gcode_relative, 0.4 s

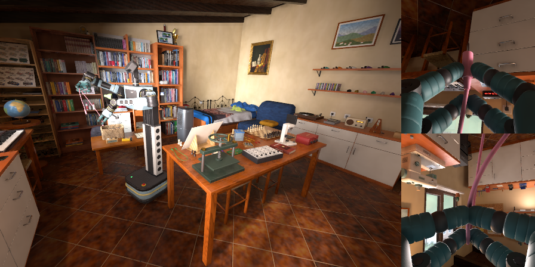R 550 11 1305, 61 61 -50, -71 71 0, 0, tips 19 -4 110, 19 6 109, -19 7 129, -19 -7 129. L 474 95 1057, 40 -51 -76, 70 70 -11, 4, tips 19 9 131, 19 -11 131, -19 -5 130, -19 5 130. Base. Camera 1083 1573 1457, -77 -55 -33, -59 80 4

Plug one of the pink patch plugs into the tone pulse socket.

T1 G91 G1 X0.4 Y0.5 Z-0.1
T2 G91 G1 X0.6 Y0.4 Z-0.3 A0.0 B0.0 C0.0 S0.0
M100 (base) 8.9 -0.3 -0.5
